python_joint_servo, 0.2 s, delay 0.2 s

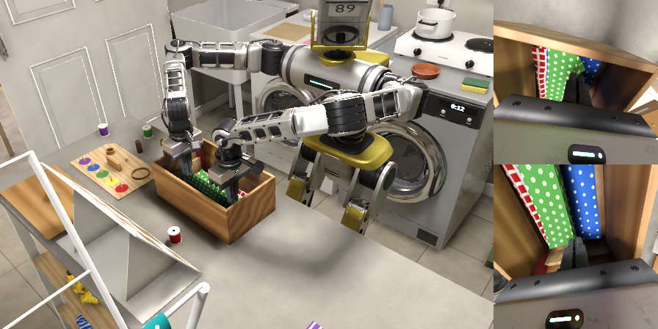R joints 97 54 -102 106 92 -83 -37, 434 -240 78, 0 -1 -100, 100 -3 0, 2. L joints 107 0 -116 80 113 -69 -20, 440 -48 78, 0 -1 -100, 100 -3 0, 2. Torso joints 390. Base. Camera 1049 610 852, -57 -56 -59, -67 74 -5
right.servo_j([1.685, 0.938, -1.772, 1.848, 1.603, -1.452, -0.639])
right.gripper.move(0.002)
left.servo_j([1.866, 0.005, -2.017, 1.395, 1.970, -1.204, -0.353])
left.gripper.move(0.002)
torso.move(0.390)
base.move(0.000, 0.000, 0.000)

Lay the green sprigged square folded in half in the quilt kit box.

right.servo_j([1.645, 0.897, -1.780, 1.765, 1.583, -1.418, -0.676])
right.gripper.move(0.004)
left.servo_j([1.824, -0.024, -2.046, 1.303, 1.971, -1.192, -0.412])
left.gripper.move(0.004)
